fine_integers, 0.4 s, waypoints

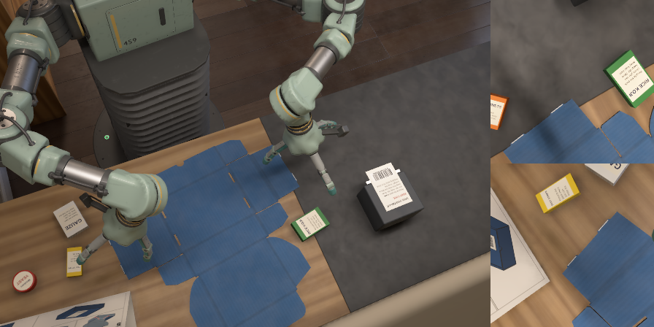R 563 -265 979, -4 -38 -92, -21 91 -36, 142, tips 0 -82 146, 69 40 147, -69 40 147. L 583 229 975, 30 22 -93, 95 -7 29, 142, tips 0 109 127, 95 -55 129, -95 -55 129. Base. Camera 889 -182 2024, -32 23 -92, 45 89 6
56304,-26483,97869,3054,-29854,5856,14210,0,-8188,14632,6902,4031,14708,-6950,4038,14703,58341,22899,97550,21834,21106,5766,14210,0,10877,12717,9468,-5459,12925,-9469,-5457,12925,0,0,0

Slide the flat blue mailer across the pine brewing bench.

59491,-27455,91410,3687,-29306,7241,14210,0,-8205,14636,7056,4136,14633,-7105,4127,14630,61326,26939,92399,14139,26279,7347,14210,0,10883,12710,9481,-5515,12868,-9481,-5514,12868,0,1,0
